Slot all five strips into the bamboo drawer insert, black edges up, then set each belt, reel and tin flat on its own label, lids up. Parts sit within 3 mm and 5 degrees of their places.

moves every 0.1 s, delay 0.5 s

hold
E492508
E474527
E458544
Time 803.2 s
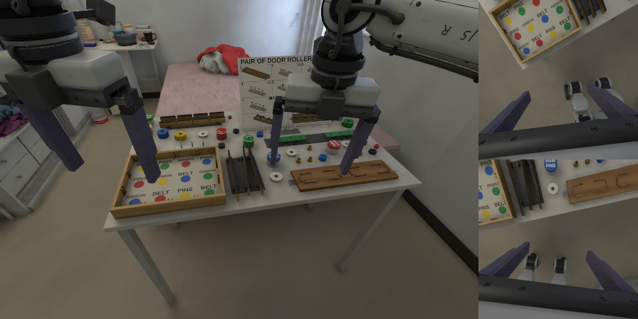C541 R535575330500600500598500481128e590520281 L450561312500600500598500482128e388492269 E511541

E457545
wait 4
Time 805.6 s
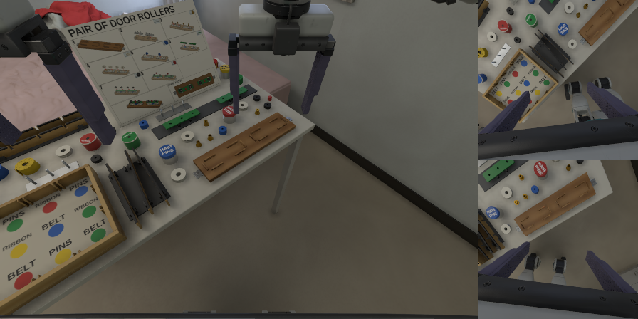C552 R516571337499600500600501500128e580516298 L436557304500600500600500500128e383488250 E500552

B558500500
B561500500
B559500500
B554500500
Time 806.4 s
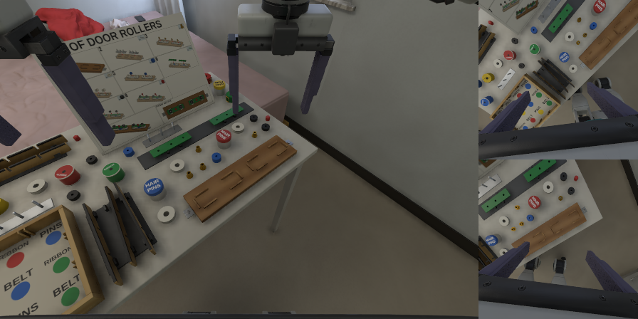C552 R516571337500600500600500500128e579516299 L436557304500600500600500500128e382489250 E500552

hold
hold
hold
hold
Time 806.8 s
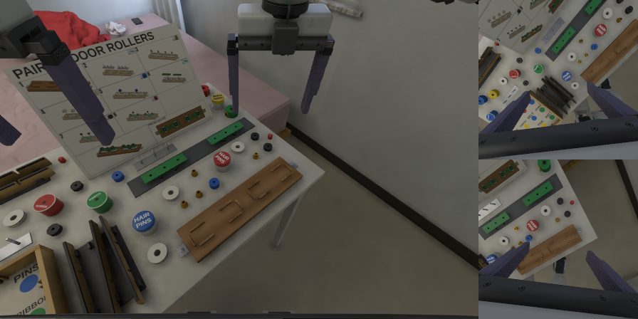C552 R516571337500600500600500500128e579516298 L436557304500600500600500500128e382488250 E500552

hold
hold
hold
L498499501500499500500
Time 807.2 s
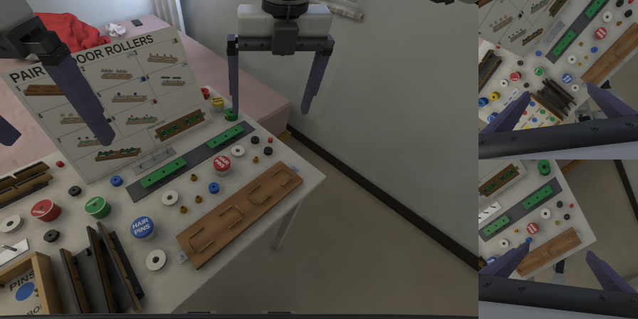C552 R515571337500600500600500500128e579516299 L436557304500600500600500500128e382489251 E500552

L494498503501497500500
L490497505502494500500
L486495507503492500500e497500490
L482493508503490499500e496499487
L478492509503488499500e494501486
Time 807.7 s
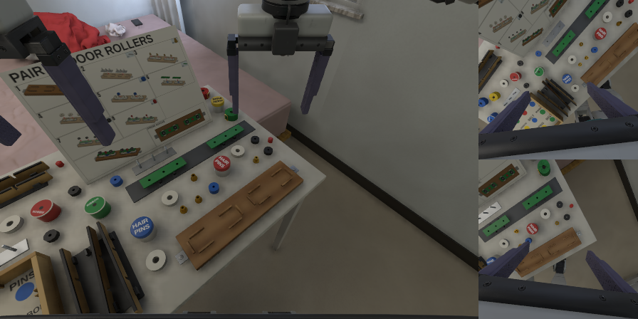C552 R516571337500600500600500500128e579516299 L436557304500600500600500500128e382489250 E500552

L473492509504486499500e493502484
L468491509504484499500e493504482
L464490508505482498500e492505481
L461491507505481497500e491507479
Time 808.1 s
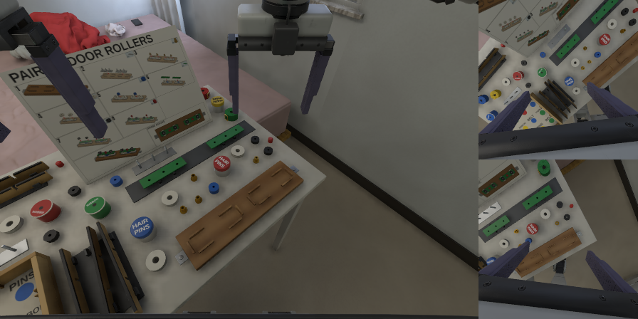C552 R516571337500600500600500500128e579516299 L431556306500600503600500508128e381489248 E500552

L458492506505479497500e491509479
L455494504504478496500e491511479
L454496501504477495500e491513479
L452499498504477495500e490516480
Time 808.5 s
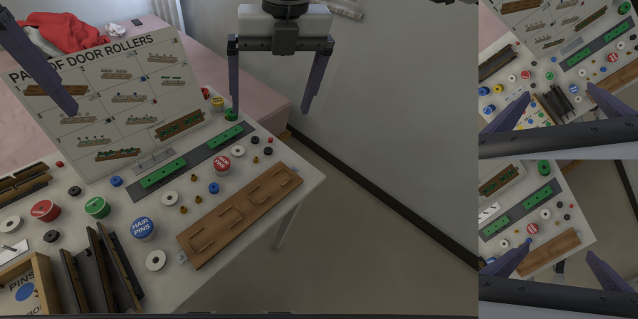C552 R516571337500600500600500500128e579516299 L420552310501600508596496529128e378490241 E500552

L452503496503476494500e490518481
L452507495502476493500e491520483
L454512494501476492500e491522485
L457517493500477492500e491524488
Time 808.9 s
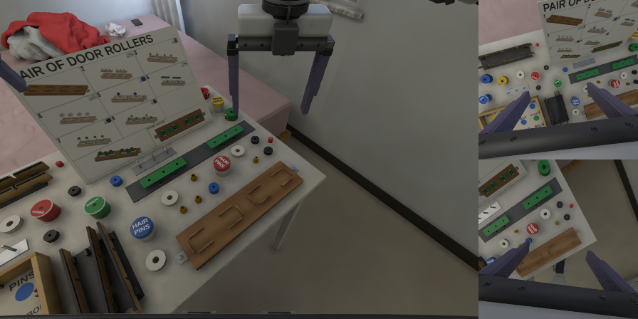C552 R516571337500600500600500500128e579516299 L401549312504599516582487556128e374495231 E500552

L460522492499478492500e492524491
L464526493499478491500e492527494
L468529494498479491500e493527496
L473531496496481492500e494526501
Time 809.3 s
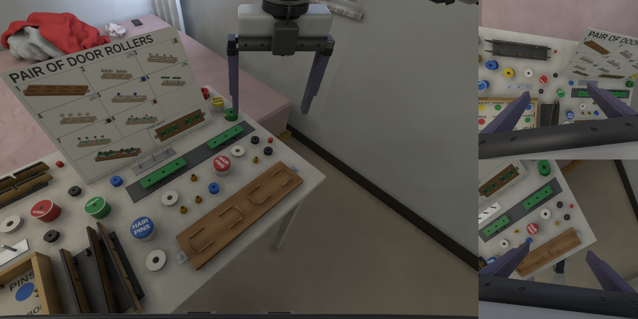C552 R516571337500600500600500500128e579516299 L380550311507597523555477580128e369503223 E500552

L478533498495482492500e494525508
L482534500494483492500e495525510
L486533502494485493500e496522512
L489531504494487495500e497519512
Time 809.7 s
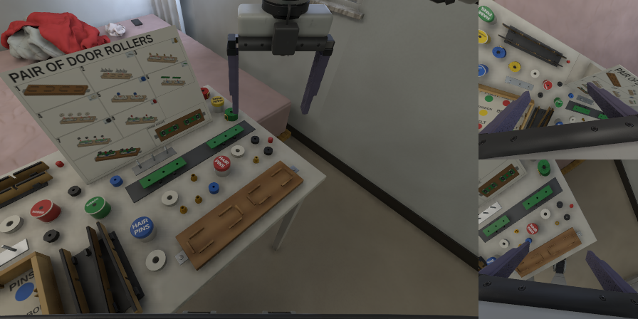C552 R516571337500600500600500500128e579516299 L363559308513596526521471594128e365515218 E500552

L492529505493488496500e498516515
L493526506493488497500e498512518
L493523507493489499500
L494519508493490500500
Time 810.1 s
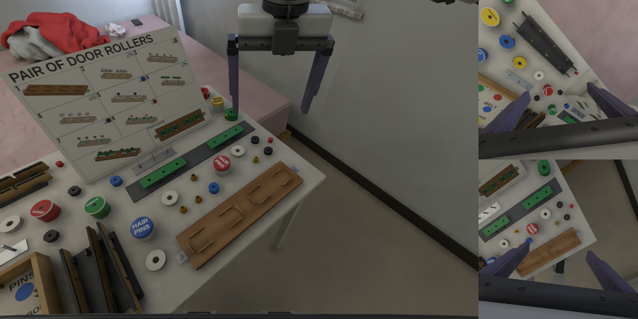C552 R516571337500600500600500500128e579516299 L353573307519595524490477597128e363526221 E500552

L494515508493491501500e501506519
Re500498499 L493511508493491503500e502500518
Re500499499 L491508507494492504500e502497516
L489504507494491505500e503497517
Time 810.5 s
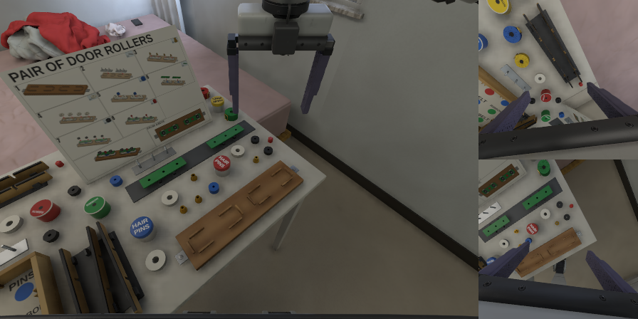C552 R516571337500600500600500500128e579516299 L349586309522596519470488595128e362533228 E500552

Re499500500 L488501506494491505500e503494517
L489499505496493505500e503493513
L489497504497494505500e503493511
L489496503497494505500e502495510
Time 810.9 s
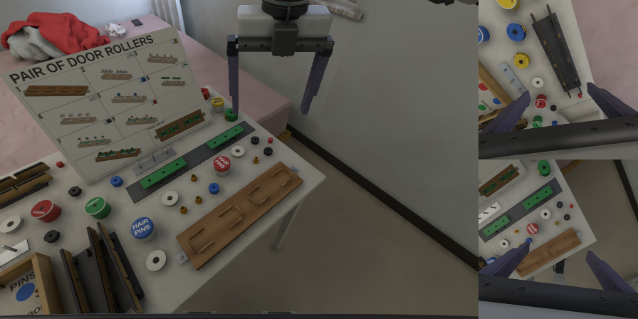C552 R516572337500600500600500500128e580516299 L346594312519598511457498590128e362536236 E500552

L490494502497494505500e502495510
L491494501497495505500e502494508
L492494501498496504500e502494506
L493496500499497503500e501495504
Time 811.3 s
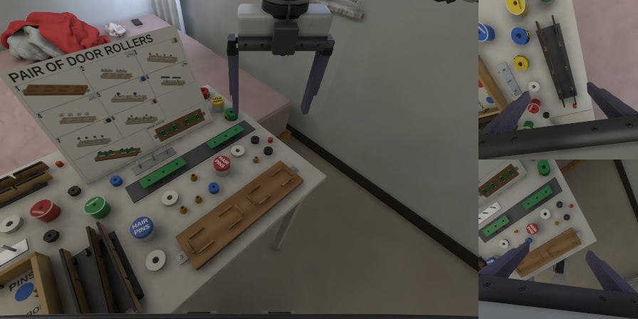C552 R516571337500600500600500500128e579515299 L341594315511599505447501585128e363533242 E500552

L495497500499498502500
L497497501
L498498500500499501500
L499500500
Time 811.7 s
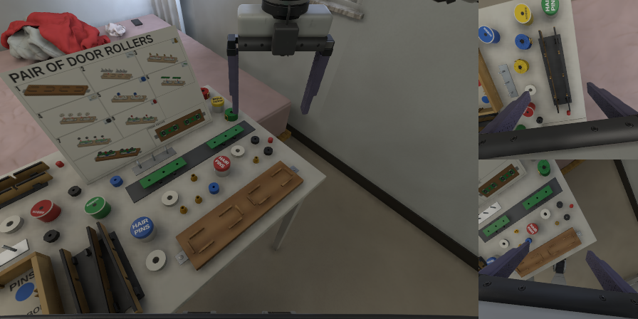C552 R515571337500600500600500500128e579515299 L337592316504600501440501580128e365531246 E500552

hold
hold
hold
R506505495500501500500 L501509500
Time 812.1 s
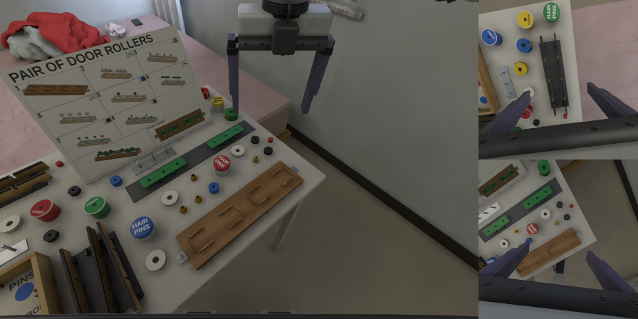C552 R516571337500600500600500500128e579515299 L335590316501600500437500578128e365529248 E500552

R514510489500502500460 L501520500500500500460
R524516482500503500460 L500530499500500500460
R531521476500504500460 L500534499500500500460
R535524472499505500500 L500529500500500500460
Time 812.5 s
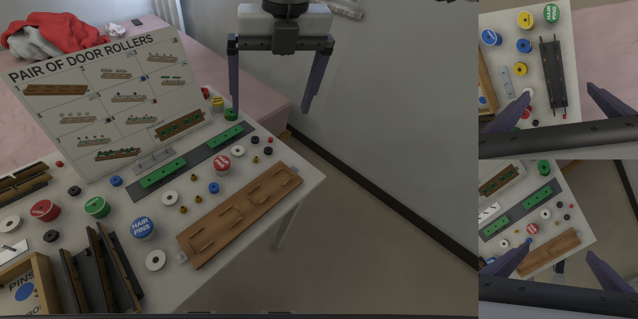C552 R516571337500600500600500500128e579515299 L334590316500600500436500577128e365529248 E500552

R536525471499506500500 L500521500500500500460
R537526471499506500460 L500511500500500500460
R537526471499505499460 L500503500500500500476
R537525471499505499460
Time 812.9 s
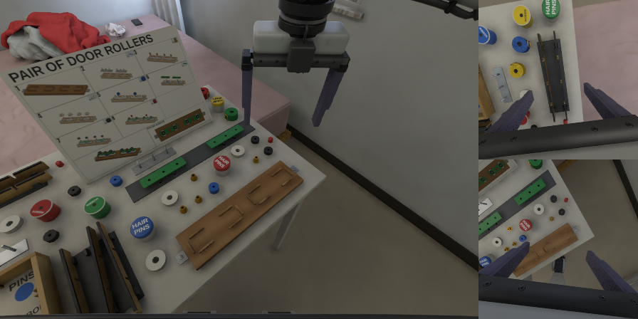C552 R523576331500600501600500496128e587517297 L334600316500600500436500577103e365531247 E500552

R536525471499505500460
R536525471500505500460
R536525472500505499473
R533523474499505499500
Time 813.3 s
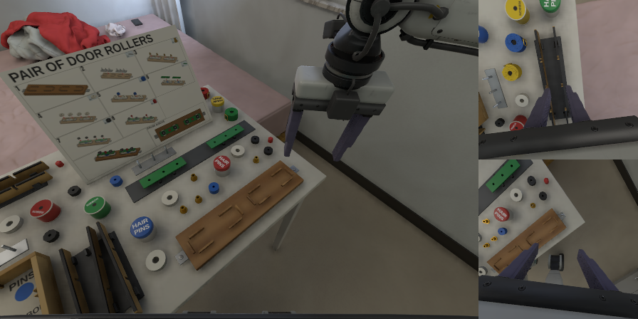C552 R539588318499600501599501487088e606523288 L335607316500600499436501577030e365533248 E500552

R528519478499504500500
R521514483499503500500
R514510488
R507505495500501499500
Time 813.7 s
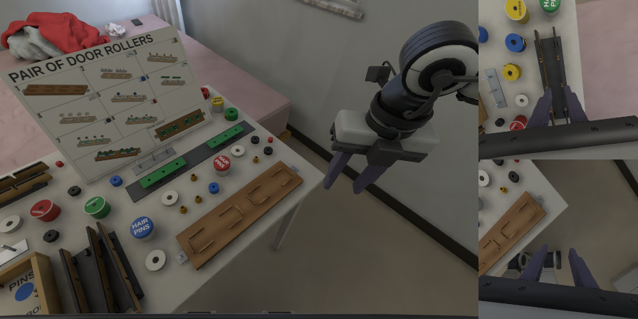C552 R555599306500600501598501480048e621530274 L334607316500600499436501577030e365533248 E500552

R502501499
R500500500
hold
L500501501
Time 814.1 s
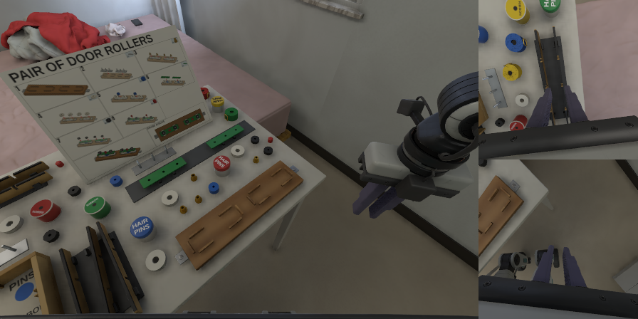C552 R566606297500600500597500474021e630534260 L334607316500600499436500577030e365533248 E500552

L498508503
L497518505501500500500
L497527505
L498532503
L499528502
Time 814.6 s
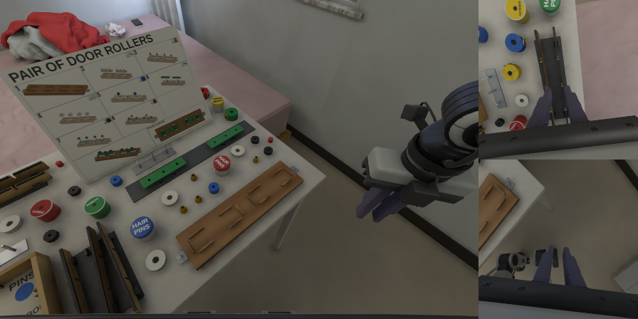C552 R567607296500600500597500474021e631535257 L334607316500600499436500577030e365533248 E500552

L499520501
L500510500
hold
hold
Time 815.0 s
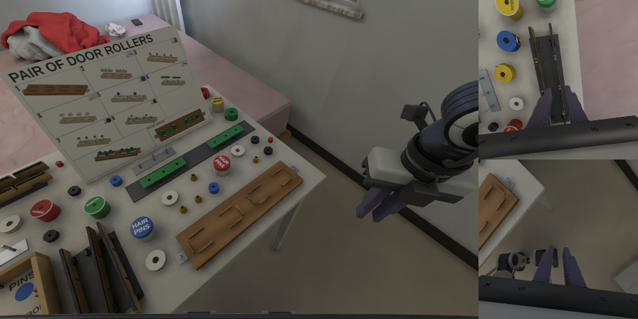C552 R567607296500600500597500474021e631535258 L334614318500600500436500577030e366535251 E500552

hold
L500500500500500500470
hold
hold
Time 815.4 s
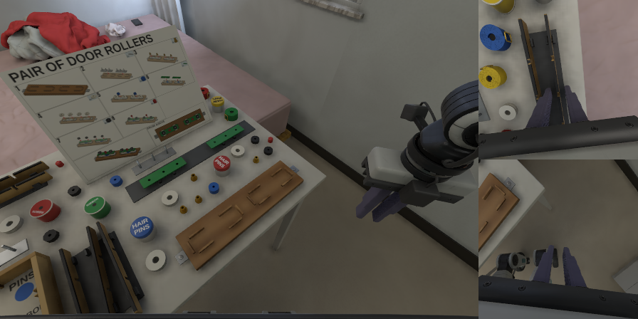C552 R567607296500600500597500474021e631535258 L333623318500600500436500577030e367537253 E500552

hold
hold
hold
L500498500
L500490500
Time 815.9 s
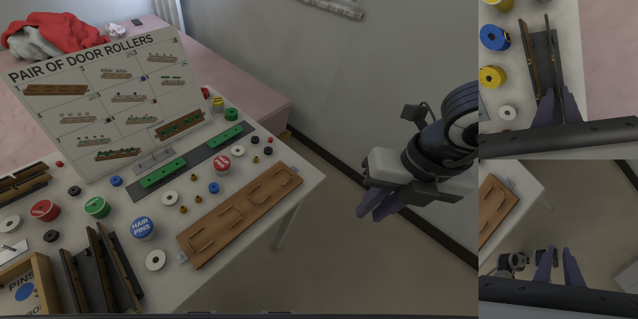C552 R567607296500600500597500474021e631535258 L333623318500600500436500577009e366537253 E500552

L500480500
Re500501500 L503468497500501500500e497488490
L509461492
L522472480500503499500
L533489469499505499500
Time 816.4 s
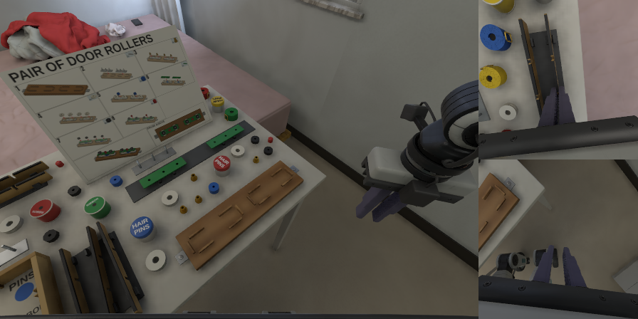C552 R567607296500600500597500474021e631535257 L333623318500600500436500577005e366537253 E500552

L539498464499505500500
Re501495500 L541500464499505499500e498513456
L541501464500505499500e501516459
L541503463499506499500
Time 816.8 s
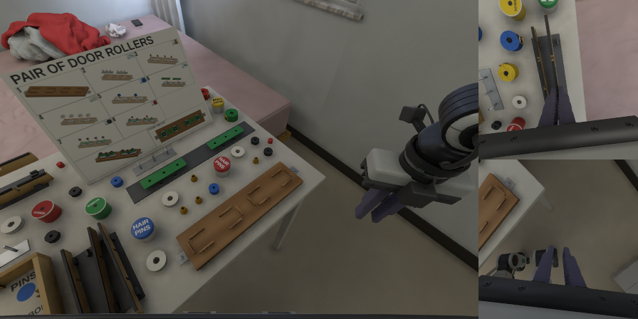C552 R567608296500600500597500474021e631536258 L336610316500600501437499578005e365534248 E500552

L541502464499506499500
L541502464499505499500
L541502463499505499500
L540502463499505498500
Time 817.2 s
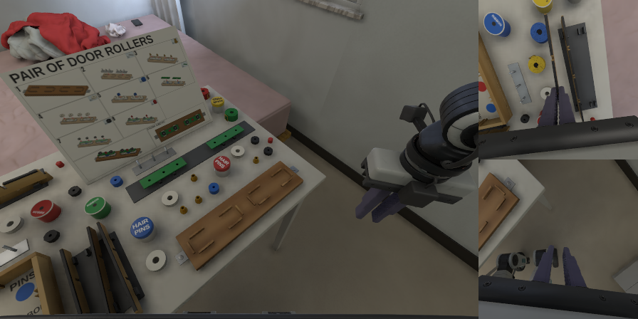C552 R567607296500600500597500474021e631534258 L353607301499600501444499583005e362537228 E500552

L537502467499505498500e509507473
L532502471499505499500e509508479
L524502479
L516501486499502499500
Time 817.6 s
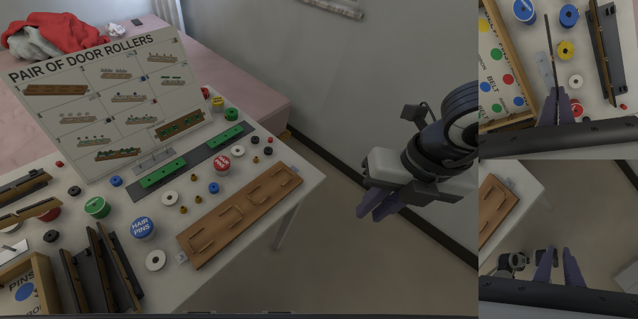C552 R567607296500600500597500474021e631534258 L370608285499600501451498587005e364542211 E500552

L509501492
hold
hold
hold
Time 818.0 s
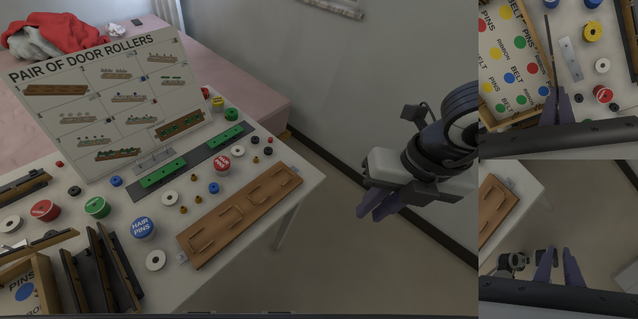C552 R567607296500600500597500474021e631534258 L385609272499600501457499590005e368545199 E500552

B499500505
B499500518
B500500535
B500500550
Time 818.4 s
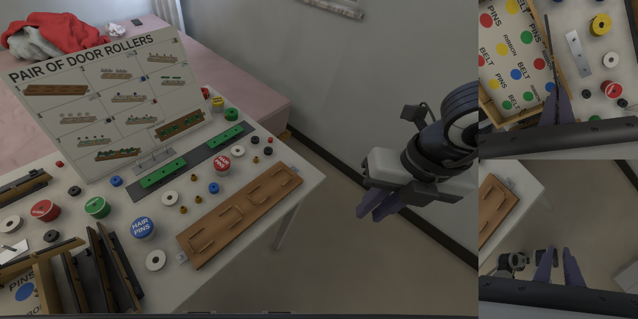C552 R567607296500600500597500474021e631534258 L389609269500600500458500591005e369545196 E500552

R499500501 L499500499 B500500558
B500500559
B500500551
B500500537
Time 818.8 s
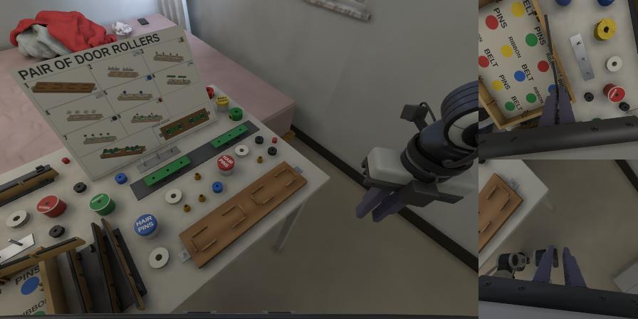C552 R567607296500600500597500474021e632534256 L388609269500600500458500591005e368545198 E500552

L501500501 B500500518
R501500500
R501500499
hold
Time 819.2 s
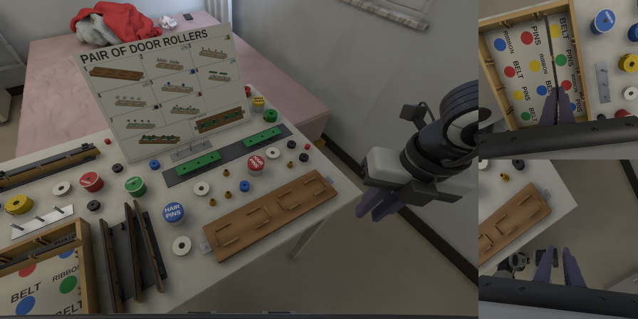C552 R567607296500600500597500474021e632534255 L388609268501600500458500591005e369545198 E500552

R500500500 L500500500
hold
hold
L500503502500500499500
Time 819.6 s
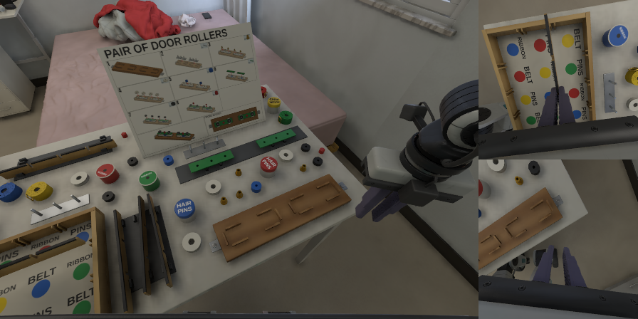C552 R567607296500600500597500474021e631534258 L389609269500600500458500591005e369545196 E500552

L499505504501500498500
L499506505501500498500
L499506504501500498500
L500508502
L500509500501500499500
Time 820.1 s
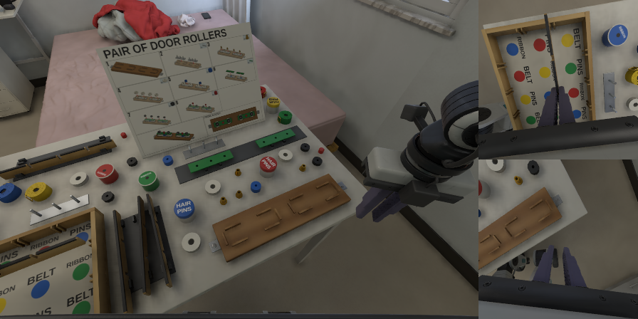C552 R567607296500600500597500474021e631534258 L389609269500600500458500591005e369545196 E500552

L498507499
L497504499
L498504499499500502500
L499506500499500503500
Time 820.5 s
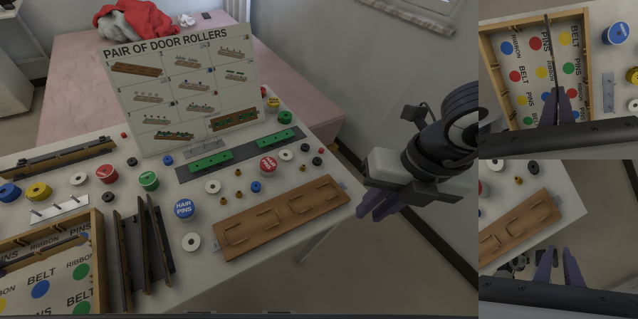C552 R567607296500600500597500474021e631534258 L388612271504600501458500591005e369545197 E500552

L500510500499500503500
L501514500499500502500
L501515500e499502504
L501513500
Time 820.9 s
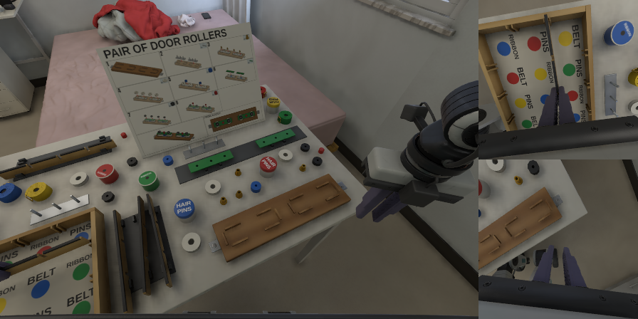C552 R567607296500600500597500474021e631534258 L388615270504600502458500591005e369545196 E500552

L500507500
L500503500
hold
hold
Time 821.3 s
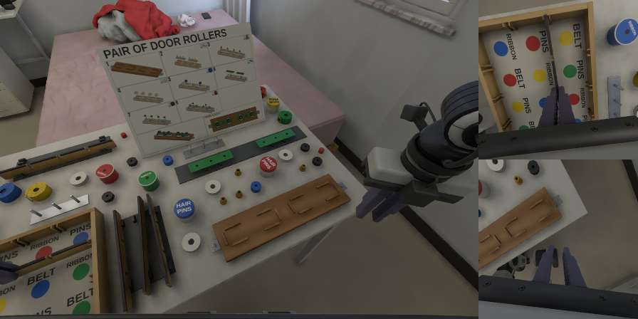C552 R567607296500600500597500474021e631534258 L388620270500600500458500591005e368544198 E500552

L500503500500500500514
hold
hold
hold
hold
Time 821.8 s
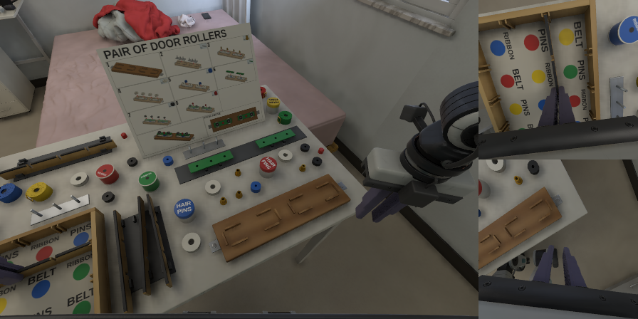C552 R567608296500600500597500474021e631534258 L388622270500600500458500591005e368544199 E500552

hold
L500495500
L500486500
L500473503
L499462507
L495466520499500500511e492500523
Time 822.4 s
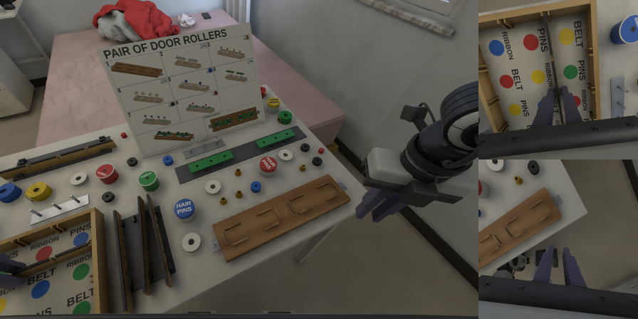C552 R567607296500600500597500474021e631534258 L388623270500600500458500591019e368544199 E500552

L491481538
L489494550
L488500553500500500500
L488501553
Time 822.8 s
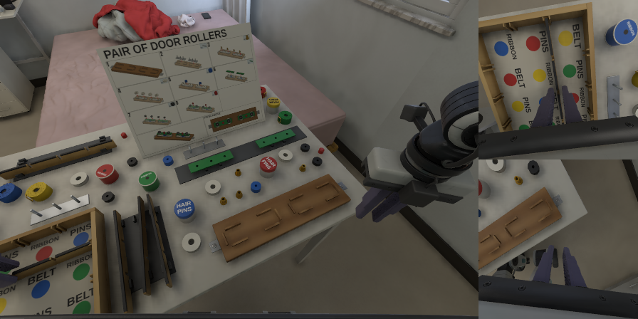C552 R567607296500600500597500474021e631534258 L388616271500600500458500591019e368544198 E500552

L488502553
L488502553
L487502553
L487501553
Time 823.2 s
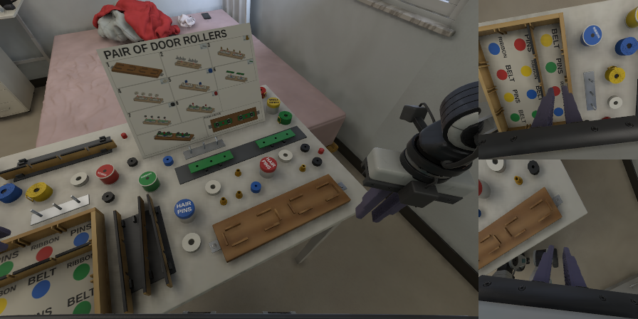C552 R567608296500600500597500474021e631534258 L384607285500600499458501591024e363541214 E500552

L487501553
L488501551e517491546
L489502546
L491501537
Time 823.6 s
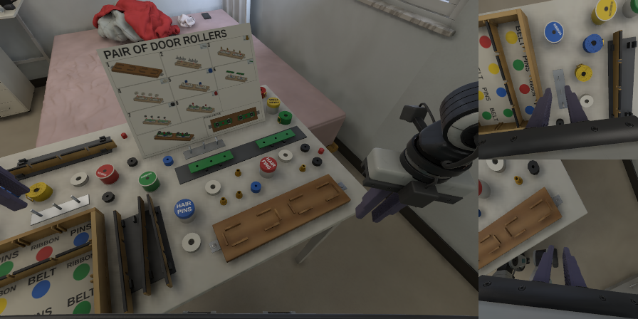C552 R567608296500600500597500474021e631534258 L379608308501600499458501591030e362535236 E500552

L494502526
L495501515
L497500506
hold
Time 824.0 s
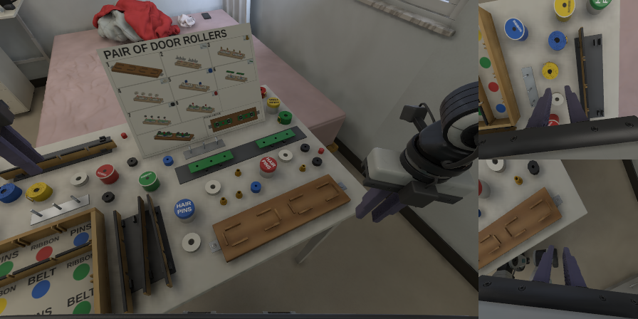C552 R567607296500600500597500474021e631534258 L374608331501600499458502591030e368531258 E500552

L500500500
hold
L499504503
L497512507
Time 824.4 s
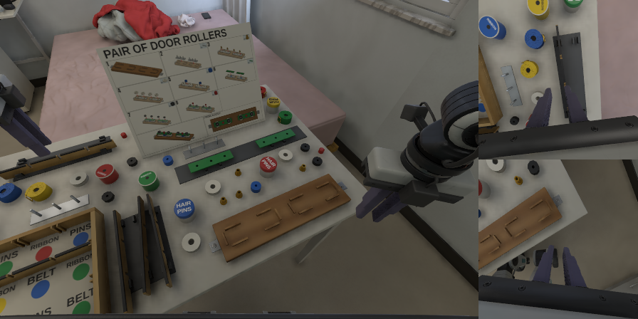C552 R567607296500600500597500474021e631534258 L371608343500600499458501591030e375531269 E500552

L496522509
L497531507
L499531504501500500500
L499525501
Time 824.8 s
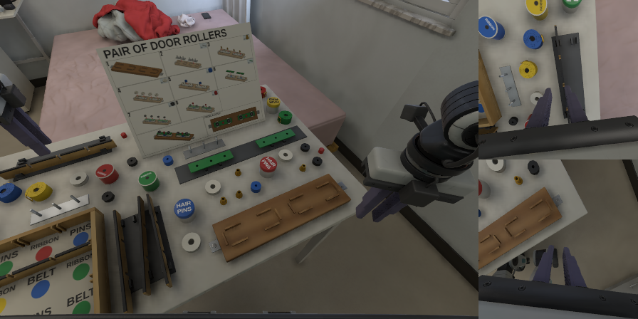C552 R567607296500600500597500474021e631534258 L371608344500600500458500591030e375531269 E500552

L500515500
L500507500
L500501500
hold
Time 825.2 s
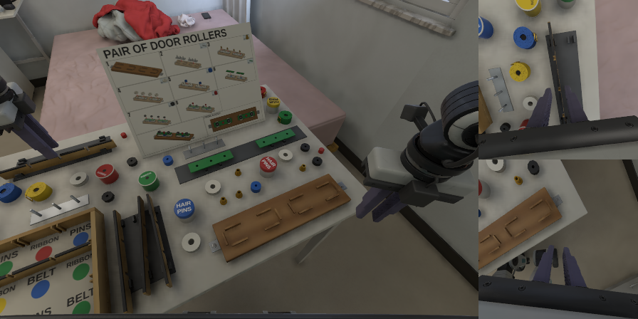C552 R567607296500600500597500474021e631534258 L370617347500600500458500591030e378535274 E500552

hold
L500500500500500500471
hold
hold
